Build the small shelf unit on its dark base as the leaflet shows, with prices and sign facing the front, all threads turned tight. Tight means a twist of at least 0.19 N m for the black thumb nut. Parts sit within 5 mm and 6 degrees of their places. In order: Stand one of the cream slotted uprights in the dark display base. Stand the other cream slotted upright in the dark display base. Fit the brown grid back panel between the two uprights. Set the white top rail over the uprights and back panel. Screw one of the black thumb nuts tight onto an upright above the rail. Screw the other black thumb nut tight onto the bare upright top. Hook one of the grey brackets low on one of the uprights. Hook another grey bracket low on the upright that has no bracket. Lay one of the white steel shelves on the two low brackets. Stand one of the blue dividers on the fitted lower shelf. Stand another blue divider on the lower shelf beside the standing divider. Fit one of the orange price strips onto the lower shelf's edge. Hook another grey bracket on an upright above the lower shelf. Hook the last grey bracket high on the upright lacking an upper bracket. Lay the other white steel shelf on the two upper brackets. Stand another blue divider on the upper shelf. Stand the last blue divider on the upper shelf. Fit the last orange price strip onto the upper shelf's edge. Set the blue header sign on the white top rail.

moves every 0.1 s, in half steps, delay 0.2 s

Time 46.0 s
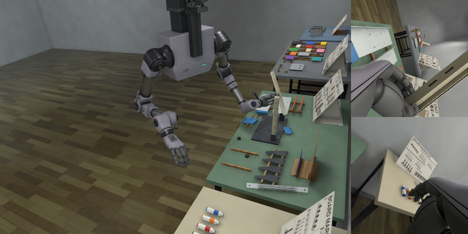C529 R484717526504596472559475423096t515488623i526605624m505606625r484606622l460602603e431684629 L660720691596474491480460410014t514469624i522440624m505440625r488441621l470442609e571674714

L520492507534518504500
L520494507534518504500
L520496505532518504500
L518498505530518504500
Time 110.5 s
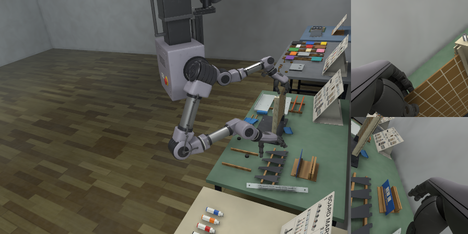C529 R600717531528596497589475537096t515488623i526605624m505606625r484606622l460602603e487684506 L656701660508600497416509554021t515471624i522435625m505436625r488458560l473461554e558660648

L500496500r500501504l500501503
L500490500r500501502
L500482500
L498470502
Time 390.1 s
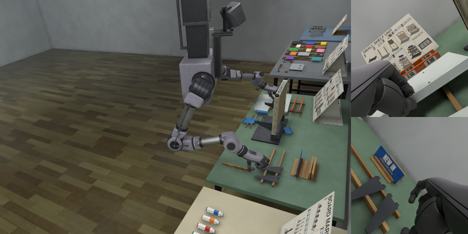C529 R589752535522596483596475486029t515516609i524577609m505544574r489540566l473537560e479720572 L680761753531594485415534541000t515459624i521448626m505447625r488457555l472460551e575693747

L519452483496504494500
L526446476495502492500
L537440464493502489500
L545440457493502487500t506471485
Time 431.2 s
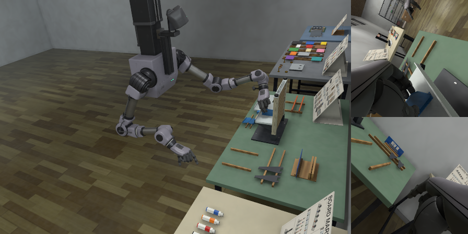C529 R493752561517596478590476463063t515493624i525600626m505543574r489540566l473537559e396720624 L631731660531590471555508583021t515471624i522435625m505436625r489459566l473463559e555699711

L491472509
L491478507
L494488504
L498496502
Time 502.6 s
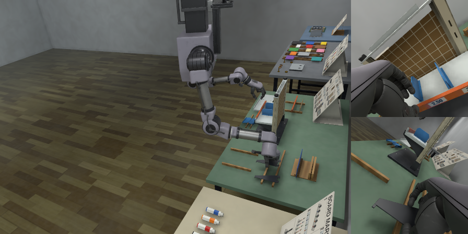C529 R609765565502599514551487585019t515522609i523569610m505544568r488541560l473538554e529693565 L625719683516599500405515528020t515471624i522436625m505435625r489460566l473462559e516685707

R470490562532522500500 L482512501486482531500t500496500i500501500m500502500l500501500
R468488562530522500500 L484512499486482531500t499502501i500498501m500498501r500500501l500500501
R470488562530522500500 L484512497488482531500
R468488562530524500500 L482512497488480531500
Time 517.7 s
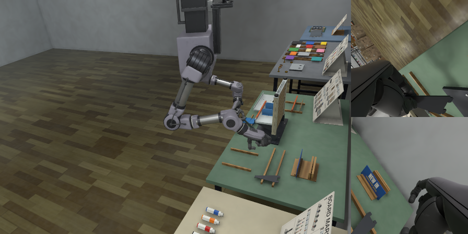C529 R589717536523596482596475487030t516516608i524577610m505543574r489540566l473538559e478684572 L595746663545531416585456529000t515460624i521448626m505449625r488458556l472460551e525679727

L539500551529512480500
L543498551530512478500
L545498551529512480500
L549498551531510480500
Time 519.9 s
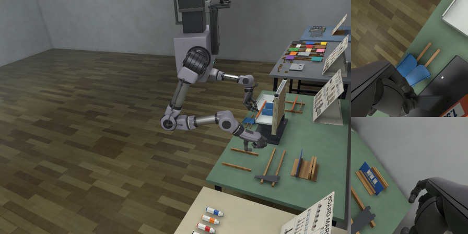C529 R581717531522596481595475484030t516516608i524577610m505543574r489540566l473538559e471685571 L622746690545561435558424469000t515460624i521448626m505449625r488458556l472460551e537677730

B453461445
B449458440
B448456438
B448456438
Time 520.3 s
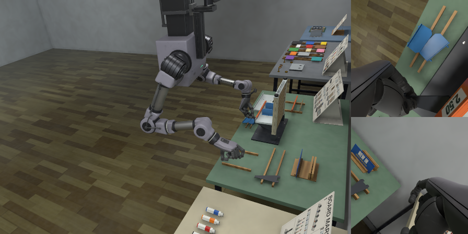C529 R545717514520596478592474470030t516516608i524577610m505543574r489540566l473538559e442684570 L609746666536561429553424462000t515460624i521448626m505449625r488458556l472460551e530677717

B450458440
B452460443
B457464449
B463468455
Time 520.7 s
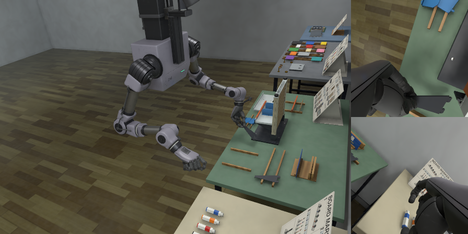C529 R496717500515596475585474454030t516516608i524577610m505543574r489540566l473538559e406684574 L587747638522561424545424453000t515460624i521448626m505449625r488458556l472460551e519678703

B471475465
B479481474
B487488484
hold
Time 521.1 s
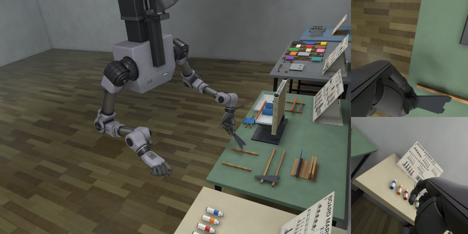C529 R459717496512596473578475443030t516516608i524577610m505543574r489540566l473538559e380684581 L567747620511561422538424447000t515460624i521448626m505449625r488458556l472460551e509678694

hold
hold
hold
hold
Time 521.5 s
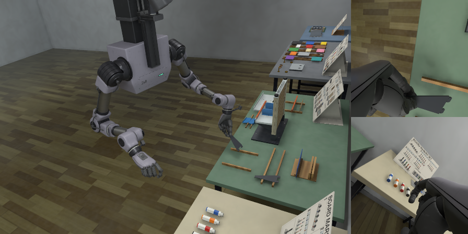C529 R452717496511596473576474441030t516516608i524577610m505543574r489540566l473538559e375684583 L564747617509561421537424446000t515460624i521448626m505449625r488458556l472460551e507677692

hold
hold
L508494507502502494500
L517488511507502488500
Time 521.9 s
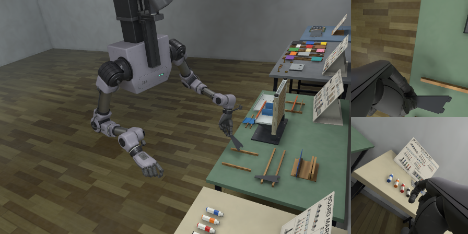C529 R452717496511596473577475441030t516516608i524577610m505543574r489540566l473538559e375684583 L564747617509561421537424446000t515460624i521448626m505449625r488458556l472460551e507677692

L527482520511504483500
L534478524514504477500
L538476531516506473500
L540474533518506471500
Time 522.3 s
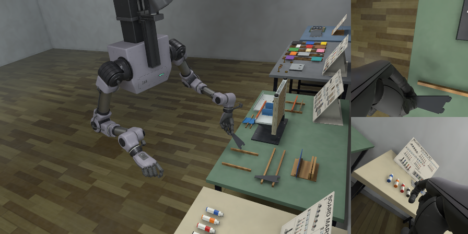C529 R452717496511596473577475441030t516516608i524577610m505543574r489540566l473538559e375684583 L567745620513564424530424442000t515460624i521448626m505449625r488458556l472460551e508676693

L538476533520506469500
L538474533520506469500
L534474530520506469500
L536472531520506469500
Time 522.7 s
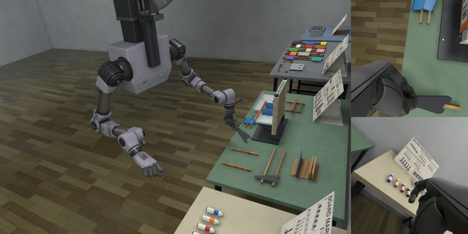C529 R452717496511596473577475441030t516516608i524577610m505543574r489540566l473538559e375684583 L576740627523569432512428431000t515460624i521448626m505449625r488458556l472460551e508674696

L534474528520506469500
L532472528520506469500
L530472526522506471500
L530470524522506471500
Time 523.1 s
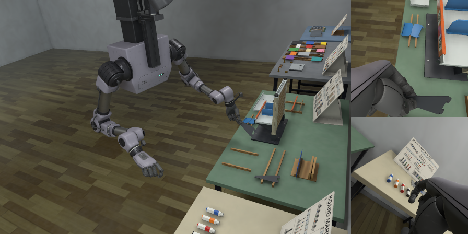C529 R452717496511596473577475441030t516516608i524577610m505543574r489540566l473538559e375684583 L584734634535572441493439421000t515460624i521448626m505449625r488458556l472460551e506674697

L529470520522504471500
L529468520522504471500
L529468518522504471500
L529468516522506471500
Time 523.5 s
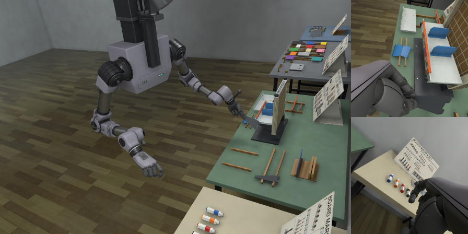C529 R452717496511596473577475441030t516516608i524577610m505543574r489540566l473538559e375684583 L591728639548572451478455413000t515460624i521448626m505449625r488458556l472460551e503675696

L527468512522506471500
L529468512524504472500
L529470510524504474500
L529472510526504474500
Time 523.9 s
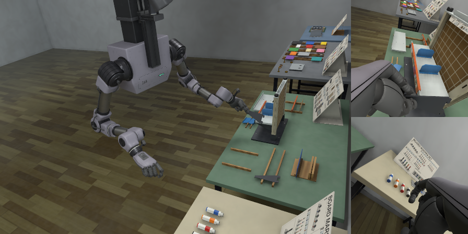C529 R452717496511596473577475441030t516516608i524577610m505543574r489540566l473538559e375684583 L598721643561569460467476409000t515460624i521448626m505449625r488458556l472460551e502677695

L528474508524504476500
L526478504521504479500
L522484504517502483500
L516488503513502487500
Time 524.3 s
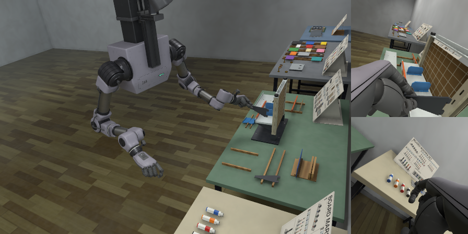C529 R452717496511596473577475441030t516516608i524577610m505543574r489540566l473538559e375684583 L604714645572563470462499407000t515460624i521448626m505449625r488458556l472460551e502679692

L508494503
hold
hold
L500500500
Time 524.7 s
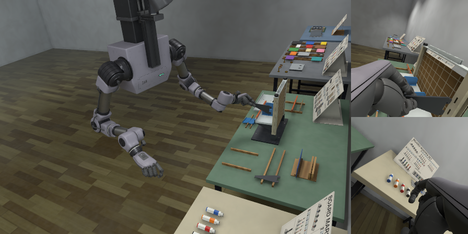C529 R452717496511596473577475441030t516516608i524577610m505543574r489540566l473538559e375684583 L608712646577559475461512409000t515460624i521448626m505449625r488458556l472460551e503680690

hold
hold
L502500502
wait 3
L500500500500500498500
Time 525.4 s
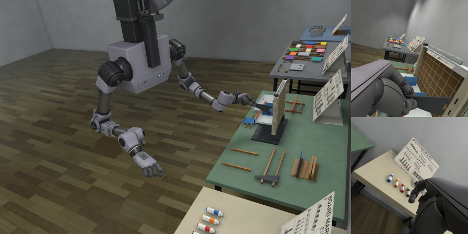C529 R452717496511596473577475441030t516516608i524577610m505543574r489540566l473538559e375684583 L608712647577559475461511409000t515460624i521448626m505449625r488458556l472460551e503680690

L502500500
L504500498498502496500
L506500498496504496500
L504502498496506496500
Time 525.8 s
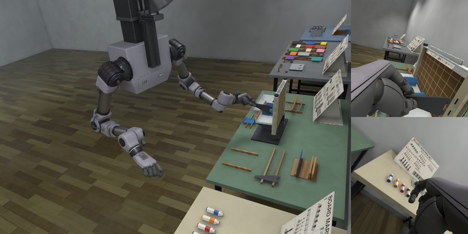C529 R452717496511596473577475441030t516516608i524577610m505543574r489540566l473538559e375684583 L608712647577558474461512409000t515460624i521448626m505449625r488458556l472460551e503680690

L504500498498504496500
L504500498498504496500
L504500498
L502500500498502498500
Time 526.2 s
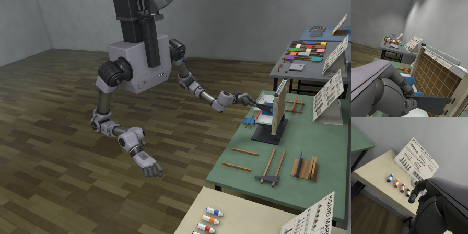C529 R452717496511596473577475441030t516516608i524577610m505543574r489540566l473538559e375684583 L609712646578555471459511410000t515460624i521448626m505449625r488458556l472460551e503679691

hold
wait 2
L502500498
hold
L502500498
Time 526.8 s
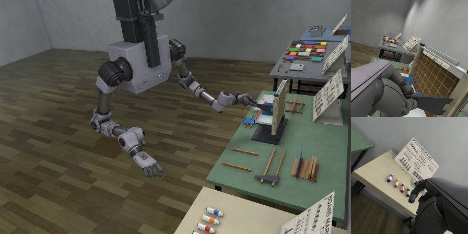C529 R452717496511596473577475441030t516516608i524577610m505543574r489540566l473538559e375684583 L610712646579554469457511410000t515460624i521448626m505449625r488458556l472460551e503679692

L502500498
L504500498
L506500496
hold
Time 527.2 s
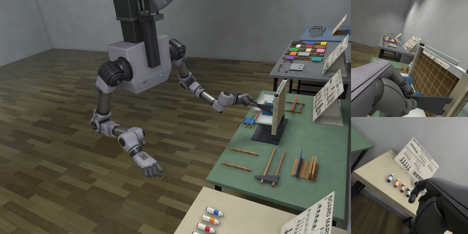C529 R452717496511596473577475441030t516516608i524577610m505543574r489540566l473538559e375684583 L610712645579554469457511410000t515460624i521448626m505449625r488458556l472460551e503679691

L502500498
hold
hold
L502498500502500500500
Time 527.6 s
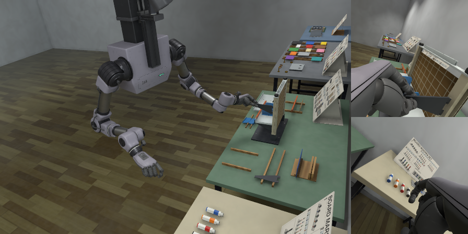C529 R452717496511596473577475441030t516516608i524577610m505543574r489540566l473538559e375684583 L611712645579554469457511410000t515460624i521448626m505449625r488458556l472460551e504679690

L504498498502500502500
L508496497502500504500
L508496495
L508496495502500502500
L508500495
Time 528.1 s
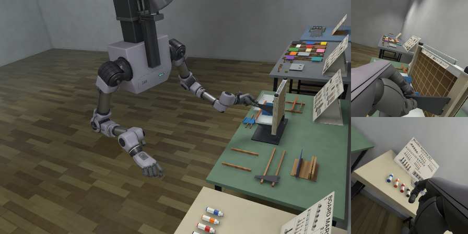C529 R452717496511596473577475441030t516516608i524577610m505543574r489540566l473538559e375684583 L612711644578556470457511410000t515460624i521448626m505449625r488458556l472460551e505680690

L506502496500500502500
L504504498
L502506500
L500508500
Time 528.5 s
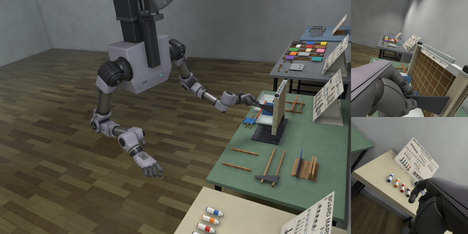C529 R452717496511596473577475441030t516516608i524577610m505543574r489540566l473538559e375684583 L613712644577557470457511410000t515460624i521448626m505449625r488458556l472460551e506680688

L498506500
hold
L500502502
hold
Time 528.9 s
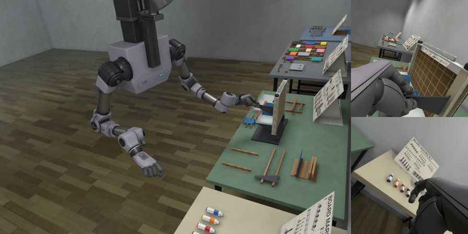C529 R452717496511596473577475441030t516516608i524577610m505543574r489540566l473538559e375684583 L613713644577557470457511410000t515460624i521448626m505449625r488458556l472460551e506681688

L500500500
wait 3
Lt503484494i499510496m500508496
Lt501500500i500501500m500501500
Lt500501500i500499500m500499500
hold
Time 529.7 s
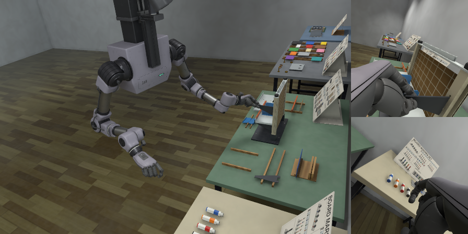C529 R452717496511596473577475441030t516516608i524577610m505543574r489540566l473538559e375684583 L613713644577557470457511410000t515461624i521448626m505449626r488458556l472460551e505681688

Lt500500499i500499500m500499500
Li501494501m500498500
Lt500503500i501492500m500495500r500500501
Lt500507500i501485499m500491500r500501505l500501504
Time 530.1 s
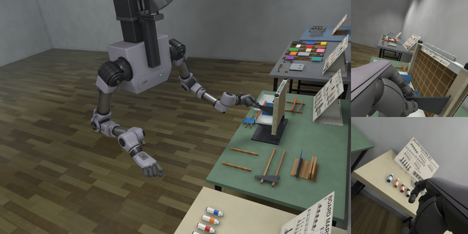C529 R452717496511596473577475441030t516516608i524577610m505543574r489540566l473538559e375684583 L613713644577557470457511410002t515464624i521448626m505447626r488458556l472460551e505681688

Lt500509500m500490500r500502506l501502505
Lt500505500i501493499r500502506l501502505
Lt500501500i500499500r500501505l500501504
Lr500500504l500500503
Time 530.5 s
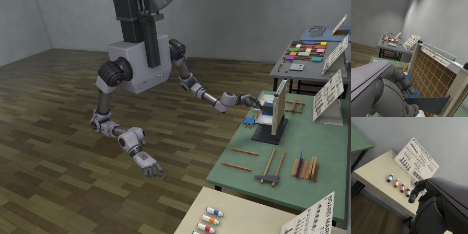C529 R452717496511596473577475441030t516516608i524577610m505543574r489540566l473538559e375684583 L613713644577557470457511410020t515471624i522435625m505437626r489460561l473462555e506681688

L498498502
L492494503l500500501
L484490505l500500501
L477484508
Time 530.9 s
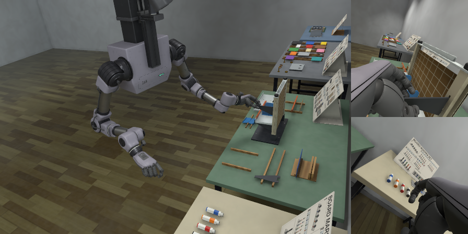C529 R452717496511596473577475441030t516516608i524577610m505543574r489540566l473538559e375684583 L613713644577557470457511410021t515471624i522435625m505436626r489460566l473463559e505681688

L475480510
L475482510
L481488507
hold
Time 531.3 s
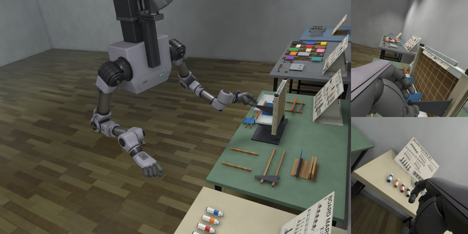C529 R452717496511596473577475441030t516516608i524577610m505543574r489540566l473538559e375684583 L608709646577557470457511410021t515471624i522435625m505435626r489460566l473463560e504678692

L500498500
hold
hold
Lt500501501i500498501m500501499
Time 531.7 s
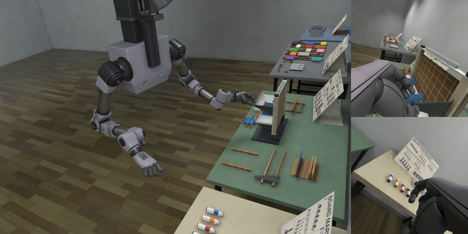C529 R452717496511596473577475441030t516516608i524577610m505543574r489540566l473538559e375684583 L607708646577557470457511410021t515471624i522435625m505435626r489460566l473463560e503677695

Lt500509502i501489503m500508494
Lt500524502i502475502m500519477
Lt500534499i503470500m500519461
Lt501531497i503473497m500510460
Lm500503477
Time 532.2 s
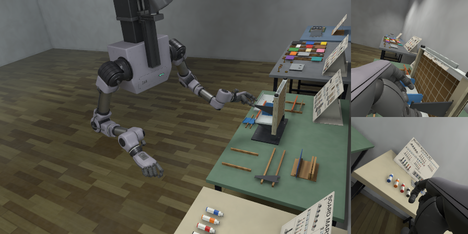C529 R452717496511596473577475441030t516516608i524577610m505543574r489540566l473538559e375684583 L607708646577557470457511410038t515487627i524417628m505451609r489460566l473463560e503677695

Li501493498m500501491
Lt500503499m500500496
hold
Lm500499498
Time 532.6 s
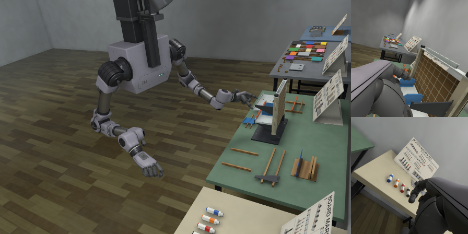C529 R452717496511596473577475441030t516516608i524577610m505543574r489540566l473538559e375684583 L607708646577557470457511410070t515511623i526396625m505458577r489460566l473463560e503677695

L492496495502498502500t500492501i500504501
L481490487503496508500t499489501i499507501
L473486480505494512500t500487501i499510501
L471484478505492512500t500489497i499510500
L477486484503494508500t500489492i499510497
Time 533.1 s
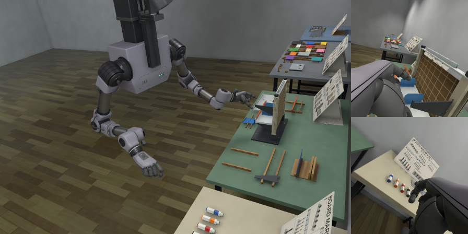C529 R452717496511596473577475441030t516516608i524577610m505543574r489540566l473538559e375684583 L605707645576559472458511410062t515505624i525400626m505456575r489460566l473463560e502678693

L488494493502498504500t500489487i499510492
Lt500491488i499509488
Lt500496493i499509487
Lt500498496i500504493
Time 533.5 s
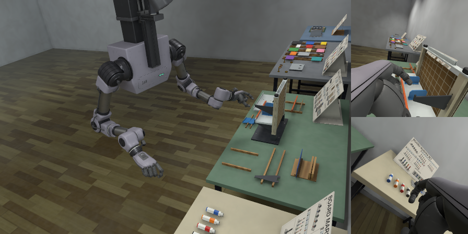C529 R452717496511596473577475441030t516516608i524577610m505543574r489540566l473538559e375684583 L600705642573564476461511409039t515490617i524414622m505456575r489460566l473463560e499681688

Lt500499499i500500501
Lt500495498i500503500m500500498r500500499l500500499 B503499498
Lt500499500i500501499m500500499r500500501l500499500 B512496492
Lt500496499i500505496m500500499r500500499l500500499 B525491482
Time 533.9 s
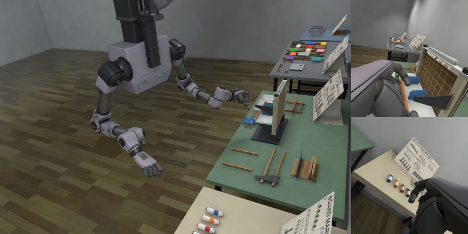C529 R452717496511596473577475441030t516516608i524577610m505543574r489540566l473538559e375684583 L600705642573564476461511409031t515485609i524422612m505456575r489460566l473463560e499681688

Lt500502500i500499498m500500501r500500501l500500501 B538485473
B547480467
L500500496 B555477461
B558476458
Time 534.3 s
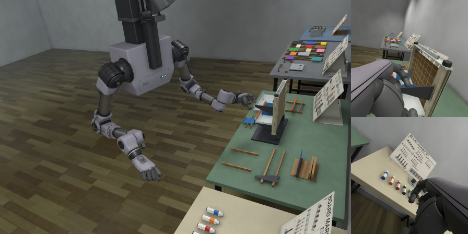C529 R451717487510596472574474437030t516516608i524577610m505543574r489540566l473538559e378684577 L606705627572564473456511411026t515482608i523425609m505456573r489460565l473462559e507681677

B558476458
B555477461
B548480465
B538485473
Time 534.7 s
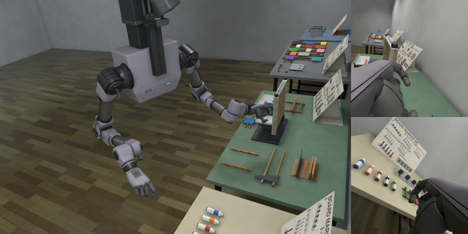C529 R446717463506596471566474429030t516516608i524577610m505543574r489540566l473538559e384684561 L616705583568564465446511416029t515484608i524423609m505456574r489460566l473462560e523682645

B527489480
B514495490
hold
hold
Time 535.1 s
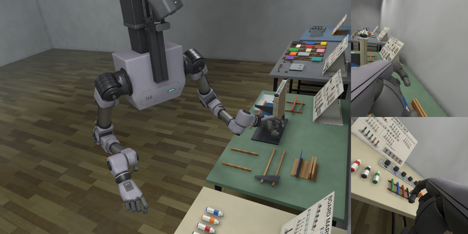C529 R440717445504596471559474424030t516516608i524577610m505543574r489540566l473538559e387684549 L620705550565564459439511421029t515484608i524423609m505456574r489460566l473462560e533682620

hold
hold
hold
hold
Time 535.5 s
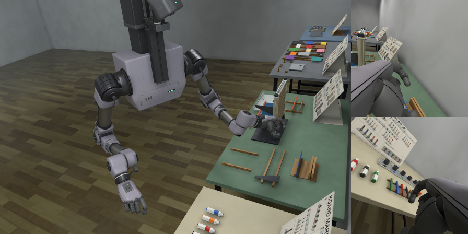C529 R440717445504596471559475423030t516516608i524577610m505543574r489540566l473538559e387684549 L620705549564565459439511422029t515484608i524423609m505456574r489460566l473462560e533682619

L500502500
L496516498502498506500
L490534495505496512500
L487556491509492519500
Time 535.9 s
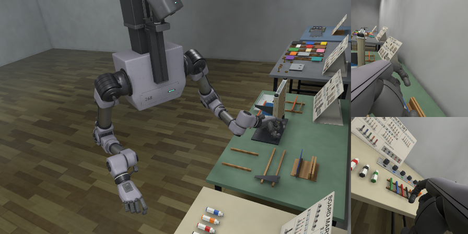C529 R440717445504596471559475423030t516516608i524577610m505543574r489540566l473538559e387684549 L620705549564564459439511422029t515484608i524423609m505456574r489460566l473462560e533682619

L483572489512490525500
L479582485514488529500
L477590484516486533500
L477588482516488533500
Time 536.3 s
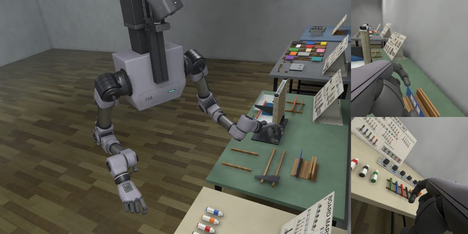C529 R439717445504596471559475423030t516516608i524577610m505543574r489540566l473538559e387684549 L617716548558574466442508419029t515484608i524423609m505456574r489460566l473462560e529687611

L477588482516488533500
L475584482516488531500
L473584482518488533500
L471582484518488533500
